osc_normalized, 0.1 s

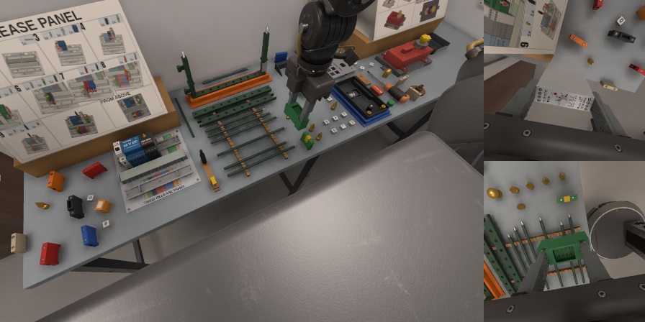R 389 -330 978, 0 -1 -100, -100 0 0, 47. L 592 429 996, 0 1 -100, -100 -7 0, 74. Base. Camera 109 -28 1388, 43 -21 -88, -44 -90 0

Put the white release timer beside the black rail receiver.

[0.000, 0.000, 0.000, 0.000, 0.000, 0.000, 0.38, -0.009, -0.148, -0.004, -0.003, -0.003, -0.006, -0.11, 0.000, 0.000, 0.000]
